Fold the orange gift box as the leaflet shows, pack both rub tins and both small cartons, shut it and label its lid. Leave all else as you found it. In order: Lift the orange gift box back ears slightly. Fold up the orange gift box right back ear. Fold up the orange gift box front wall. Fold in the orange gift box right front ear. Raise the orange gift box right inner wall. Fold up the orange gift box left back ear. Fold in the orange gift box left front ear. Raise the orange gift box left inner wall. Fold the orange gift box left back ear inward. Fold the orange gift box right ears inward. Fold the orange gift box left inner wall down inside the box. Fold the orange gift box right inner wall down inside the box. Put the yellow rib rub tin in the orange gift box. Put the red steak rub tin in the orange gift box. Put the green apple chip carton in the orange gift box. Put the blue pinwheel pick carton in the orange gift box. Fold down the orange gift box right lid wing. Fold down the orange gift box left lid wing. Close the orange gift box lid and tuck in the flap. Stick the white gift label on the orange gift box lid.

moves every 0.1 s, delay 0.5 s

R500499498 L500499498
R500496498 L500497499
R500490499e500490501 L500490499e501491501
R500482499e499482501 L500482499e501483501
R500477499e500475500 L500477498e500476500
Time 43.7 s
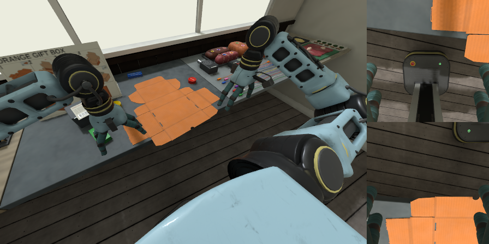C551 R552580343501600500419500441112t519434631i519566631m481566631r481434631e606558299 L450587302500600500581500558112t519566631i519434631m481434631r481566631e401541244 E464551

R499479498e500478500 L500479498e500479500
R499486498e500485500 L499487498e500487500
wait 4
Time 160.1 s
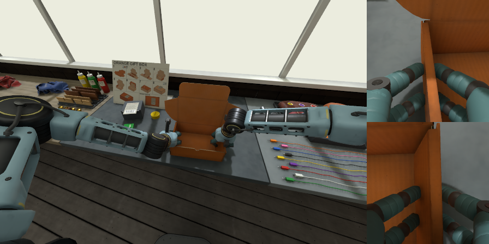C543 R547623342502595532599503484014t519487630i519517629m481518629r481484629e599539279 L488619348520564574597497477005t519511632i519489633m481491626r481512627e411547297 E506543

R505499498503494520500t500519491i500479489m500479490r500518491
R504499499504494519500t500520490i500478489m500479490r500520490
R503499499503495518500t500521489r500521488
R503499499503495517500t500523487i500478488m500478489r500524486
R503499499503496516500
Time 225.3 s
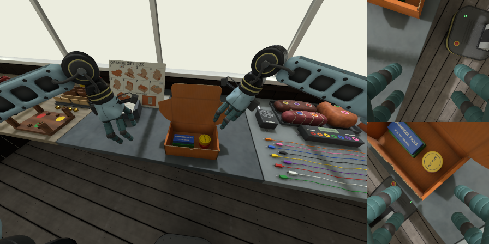C543 R542577335474596512571511569059t519462631i519538631m481537631r481462631e607538272 L452580323520598498514495401058t518537630i519463631m481462631r481538631e386544274 E506543

R507496499503487503500 L510494512
hold
hold
hold
hold
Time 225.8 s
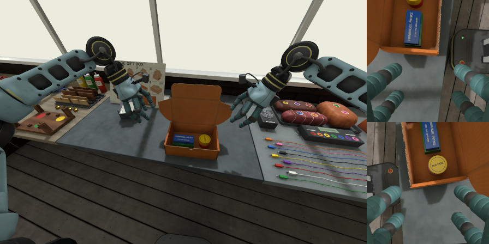C543 R553573335457590506519503598059t519462631i519538631m481537631r481462631e613544267 L466573342542591493491497400058t518537630i519463631m481462631r481538631e398543288 E506543

hold
L500500499
hold
R499499499
hold
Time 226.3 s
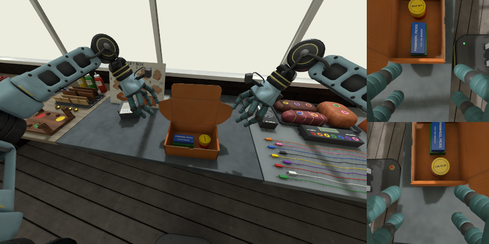C543 R554572335455589504512502599059t519462631i519538631m481537631r481462631e613545267 L468572345545589493488498401058t518537630i519463631m481462631r481538631e399543289 E506543

R499500499
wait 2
R501499515t500505500i500495500m500495500r500505500 L502499515t500495500i500505500m500505500r500495500e514495510
R503499531 L504499532
R504499545t500505500i500495500m500495500r500505500e469493530 L506499546t500495500i500505500m500505500r500495500
R504500551t500505500i500495500m500495500r500505500 L507501551t500495500i500505500m500505500r500495500
R504500551t500505500i500495500m500495500r500505500 L507500551i500505500m500505500r500495500
R504499548t500505500i500495500m500495500r500505500 L506499548t500496500i500505500m500505500r500495500
R503499537t500505500i500495500m500495500r500505500 L505499538t500496500i500505500m500505500r500495500
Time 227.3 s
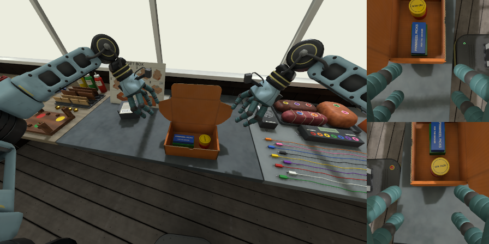C543 R554572337455589504511502599055t519465631i519536631m481535631r481464631e610544271 L468572347545589493488498401054t518535631i519465631m481464631r481536631e402542291 E506543

R501501525t500505500i500495500m500495500r500506500 L505501525t500496500i500505500m500505500r500495500
R495512513t500505500i500494500m500495500r500506500 L509512511501500501500t500496500i500505500m500505500r500495500
R489523505t500505500i500494500m500495500r500506500 L513522502t500496500i500505500m500505500r500495500
R486528501501501500500t500505500i500494500m500495500r500506500 L514528497t500496500i500505500m500505500r500495500
R486526500t500505500i500494500m500495500r500506500 L513527496t500496500i500505500m500505500r500495500
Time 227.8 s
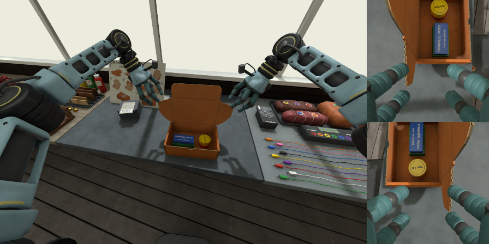C543 R556572355454589503511503599042t519472631i519529631m481529631r481470631e597542280 L471572365545589492488498401041t518529631i519471631m481471631r481529631e419541299 E506543

R490519499t500505500i500494500m500495500r500506500 L509520496t500496500i500505500m500505500r500495500
R493512499t500505500i500494500m500495500r500506500 L506513497t500496500i500505500m500504500r500495500
R497506498t500505500i500494500m500495500r500506500 Lt500496500i500505500m500504500r500495500
Rt500505500i500494500m500495500r500506500 L501502497t500496500i500505500m500504500r500495500
Rt500505500i500494500m500495500r500506500 Lt500496500i500505500m500504500r500495500
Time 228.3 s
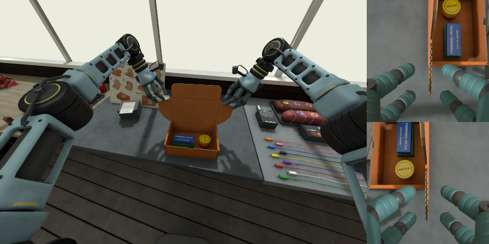C543 R554577362455589503512502599026t519479631i519521631m481522631r481478631e588544286 L475577372544589493488498401028t518522631i519478631m481478631r481522631e431542303 E506543

R500500498t500505500i500494500m500495500r500506500 Lt500496500i500505500m500504500r500495500
Rt500505500i500494500m500495500r500506500 Lt500496500i500505500m500504500r500495500
Rt500505500i500495500m500495500r500506500 Lt500496500i500505500m500504500r500495500
Rt500499500i500499500m500495500r500501500 Lt500496500i500505500m500504500r500495500
Rt500501499i500496498m500498499r500503498 L500499498500499500500t500496500i500505500m500504500r500495500
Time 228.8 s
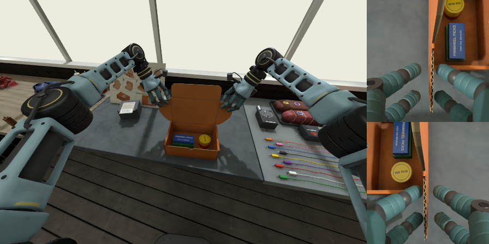C543 R551583363455589504512502599008t519488631i519512631m481514631r481488631e589546286 L477583372544589493488498401013t518516631i519486631m481485631r481515631e429545303 E506543

R499500497500504499500t500509495i500484492m500487493r500515492 L500499497500496500500t500496501i500501500m500504501r500501500
R499500496500508499500t500517491i500475485m500477486r500526485 L500499496500492500500t500501500m500502500
R499499493500515499500t500521488i500469479m500471481r500531479 L500500493500486500500t500493497i500513494m500511495r500487494
R498499491500520500500t500520489r500530480 L500500491500480500500t500485492i500524486m500521487r500475487
R498499490500523500500i500470480 L500499489500477500500t500480488i500531479m500528481r500469480
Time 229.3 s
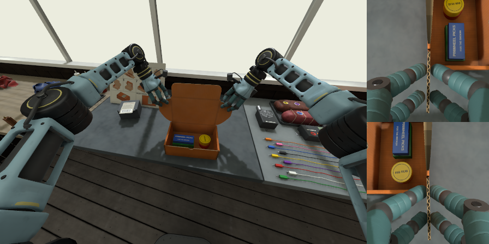C543 R551583363455589504512502599000t519492632i519508632m481509632r481493632e589546286 L477583372545589493488498401002t518510631i519492631m481490631r481509631e429545303 E506543

R497499490500524500500 L501499489500476500500i500529480m500528481r500472482
R496499490500524500500 L501499489500476500500
R496499490500524500500 L502499490500475500500e480492489
R495499491500525500500e512492489 L503499490500475500500
R494499491500525500500 L504499490500475500500
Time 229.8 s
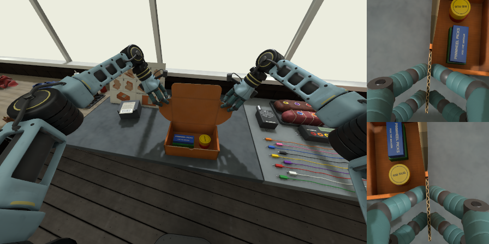C543 R551583361457590510525502597000t519494630i519506631m481508631r481495631e595546283 L477583370545589499501498400000t518508631i519495631m481492631r481506631e422545301 E506543

R494499492500525500500 L504499490500476500500
R493499492500525500500 L505499491500476500500
R493499493500525500500 L506499491500475500500
R492499494500525500500 L506499492500475500500
R492499494500524500500 L507499492500475500500
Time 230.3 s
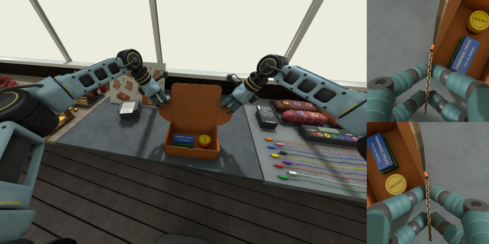C543 R550583359463590524556501583000t518493630i519506631m481508631r481495631e603545277 L478583367542590514535499406000t518508630i519495631m481492631r481505630e411543296 E506543

R491499495500524500500 L507499493500475500500
R491499495500524500500 L508499494501475500500
R490499496500525499500 L508499494501476500500
R490499497500525499500 L509499495501476500500
R490499497500525499500 L509499495500476500500
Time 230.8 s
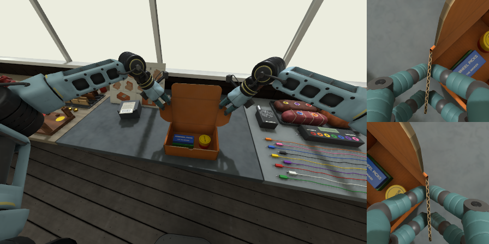C543 R548583356474590536581501558000t518494630i519506631m481508631r481495631e605542274 L479583364534590528565499424000t518508630i519495631m481492631r481505630e408539294 E506543

R490499498500524500500 L509499496500475500500
R490499498500524500500 L509499496500475500500m500529481
R489500499500524500500e479489511 L510499497501476500500
R489500498501524499500 L509500496502477500500
R490502493505520499500t500518490m500471480 L507501492505481499500
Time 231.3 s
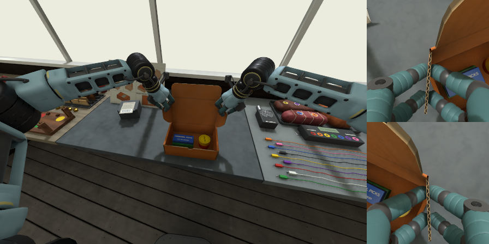C543 R545583355488590542596501527000t518494630i519506631m481508631r481495631e603538275 L481583363522590538587500451000t518508630i519495631m481492631r481505630e409536294 E506543

R491504486510514499500 L505504485510485499500e502492498
R493508479515508499500 L502508479515492498500e491495494
R495512474518503498500 L499511474518496497500e484497491
R495516471520501498500 L498515471521499497500
R496519471521499498500 L498518471521501497500t501483491m500529480
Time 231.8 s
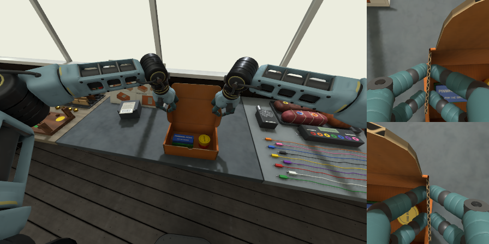C543 R542583355503590544600500492000t519494630i519507631m481508631r481495631e596534279 L484583361507590543599500484000t518507630i519495631m481493630r481505630e416532296 E506543

R497520475518497498500 L498518475519503498500
R498519480514496497500 L498517480515505500500
R499518484511495496500 L498515484512506501500
R500518485510495496500 L498515486511506502500
R500521485511496496500 L498518485512504501500
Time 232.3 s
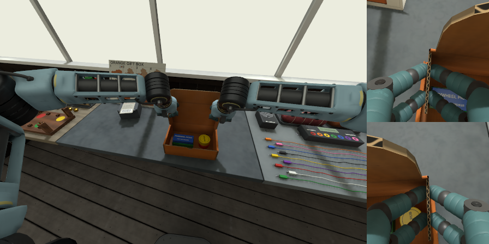C543 R540586348512579561598502479000t519494630i519507631m481508631r481495631e599533277 L485586354503579561600498497000t518507629i519495631m481493631r481505630e413530294 E506543

R500524484512498497500 L499521484514502500500
R499525486512499498500 L500522486514501500500
R499523489510499498500 L501520488512501500500e507514509
R500517493506499499500 L502514493507501500500e508508507
hold
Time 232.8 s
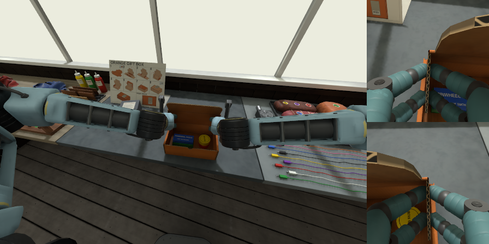C543 R539591340511561578599502484000t519494630i519507631m481508631r481495631e602536276 L483592347508562578600498492000t519507629i519494630m481493630r481506631e408534292 E506543

L502503499
hold
hold
Rt500513494i500476487m500477486r500523486
R501503500t500505498i500492496m500492496r500508496
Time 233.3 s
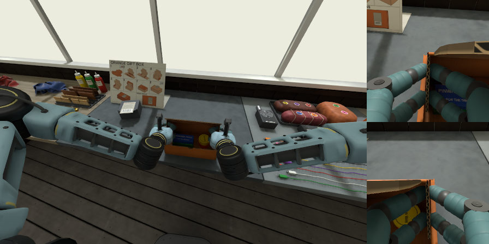C543 R539598335511545589599501487000t519494630i519506631m481508631r481495631e601541279 L483599342510546588599498489000t519507629i519494631m481493630r481506631e409540295 E506543

R501502499498501499500t500499500i500501500m500501500r500499500
R501500497t500497500i500503500m500503500r500497500 Lt499484492i500529482r500471481
R502494486498501500500t500495500i500504500m500504500r500495500
R506486474496502502500t500482500i500517499m500516499r500480499
R518481469487507507500t500485501i500517500r500483500
R530481473478512512500i500512500m500510500
R537480478473516518500i500504500
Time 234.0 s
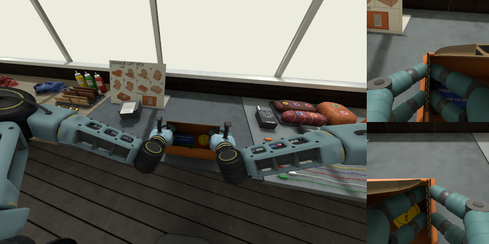C543 R538599335511544589599501487000t519492630i519509631m481510631r481493631e601542279 L483600342510544589599498489000t519507629i519494630m481493630r481506631e409541295 E506543

R535478481474517523500t500499500
R522472482482521526500t500499500
R508465483489526528500e511489478
R496460484494530527500
R489458485497533527500
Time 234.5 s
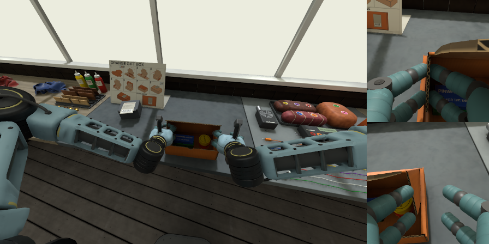C543 R546593324514562577597508475033t519476631i519525631m481525631r481476631e610539269 L483599342511544589599498489000t519507629i519494630m481493630r481506631e409540295 E506543

R481462488499533527500
R472467492503533527500 Lt500484492m500529479r500471480
R459477499508531527500
R447487505512530525500e458479537
R437495510516529525500e445480543
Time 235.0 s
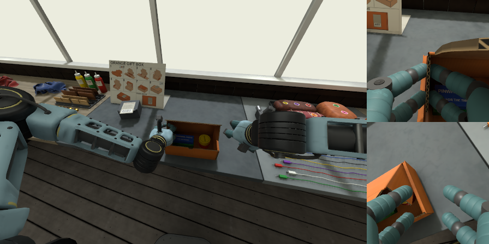C543 R550582318510578562577533445034t519475631i519525631m481525631r481475631e616536260 L483599342511544589599498489000t519507629i519494630m481493630r481506631e409540295 E506543

R434498513517528524500
R441500511516524521500 L500502500
R453500509513519517500
R471501505509511511500
hold
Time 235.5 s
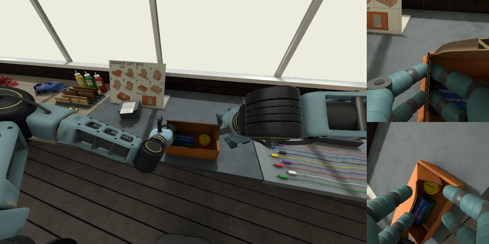C543 R533571317509575565524562425034t519475631i519525631m481525631r481475631e603527271 L483599342511544589599498489000t519507629i519494630m481493630r481506631e409540295 E506543

hold
hold
R501499499500500500500
hold
hold
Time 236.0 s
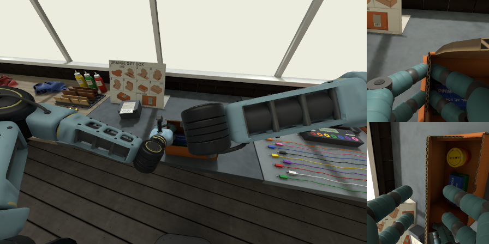C543 R515571321512566574492575435034t519475631i519525631m481525631r481475631e585524281 L483599341511544589599498489000t519507629i519494630m481493630r481506631e409540295 E506543

hold
Lt499485493m501530479r501471480
R501500500
hold
R502500501
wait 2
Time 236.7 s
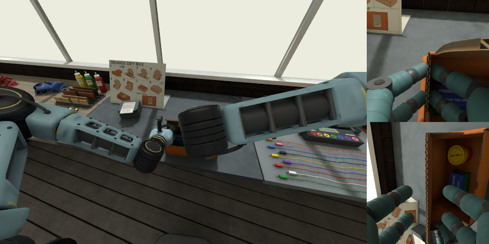C543 R515571321511565575491576435034t519475631i519525631m481525631r481475631e584524282 L483599341511544589599498489000t518507629i519494630m481493630r481506631e409540295 E506543

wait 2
R504505502500498500500t500504500i500495500m500495500r500505500
R507510505501497501500
R508514510t500504500i500495500m500495500r500505500
R506514512t500504500i500495500m500495500r500505500 Li501528483m501530478r501470479
R503512511500499500500t500504500i500495500m500495500r500505500
R501508508t500504500i500495500m500495500r500505500
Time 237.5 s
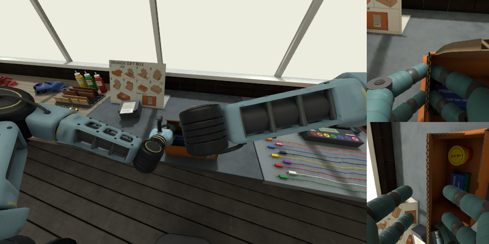C543 R515571322511565575491576435034t519475631i519525631m481525631r481475631e584524282 L483599341511544589599498489000t518507629i519495630m481493630r481506631e409540295 E506543

Rt500504500i500495500m500495500r500505500
R501502501t500504500i500495500m500495500r500505500
Rt500504500i500495500m500495500r500505500
R501500499t500504500i500495500m500495500r500505500
Rt500504500i500495500m500495500r500501500
